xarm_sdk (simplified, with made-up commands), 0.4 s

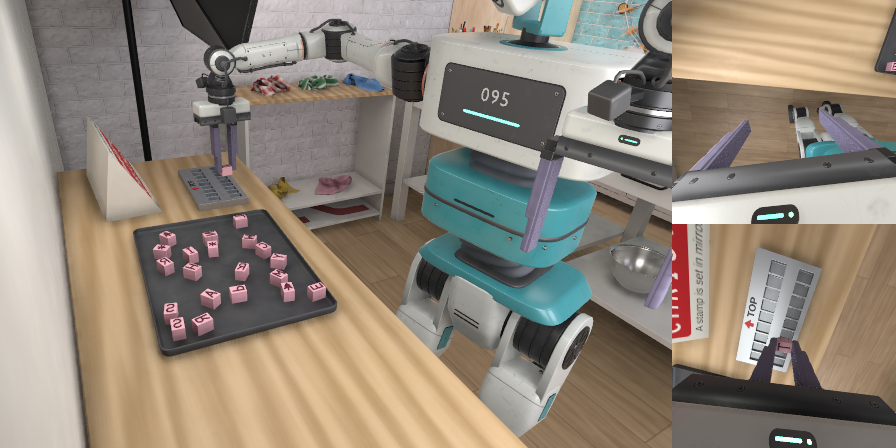R 265 -641 74, 0 0 -100, -100 9 0, 27. L 290 241 255, 0 0 -100, 4 -100 0, 128. Base. Camera 810 375 530, -60 -64 -48, -75 66 6
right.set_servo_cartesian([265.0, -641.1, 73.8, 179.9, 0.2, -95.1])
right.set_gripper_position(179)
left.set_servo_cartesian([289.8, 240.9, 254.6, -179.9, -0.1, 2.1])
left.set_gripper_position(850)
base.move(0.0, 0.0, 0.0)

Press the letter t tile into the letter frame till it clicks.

right.set_servo_cartesian([258.7, -646.9, 60.8, 179.9, -0.1, -102.7])
right.set_gripper_position(0)
left.set_servo_cartesian([290.0, 240.9, 254.6, -179.9, -0.1, 2.1])
